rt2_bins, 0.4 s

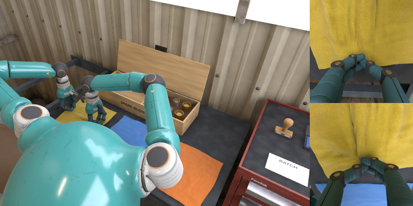R 376 197 17, -1 0 -100, 98 -20 0, 0, tips 0 6 139, 12 6 143, -12 17 145. L 423 394 17, 0 0 -100, -98 20 0, 0, tips 0 5 145, 12 0 146, -12 -1 146. Base. Camera -280 -339 789, 74 27 -62, 36 -93 2

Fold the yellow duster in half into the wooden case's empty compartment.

0 128 128 128 128 128 128 170 128 87 141 128 158 136 128 157 136 127 128 135 128 128 130 118 128 154 126 128 102 125 128 101 125 128 128 128
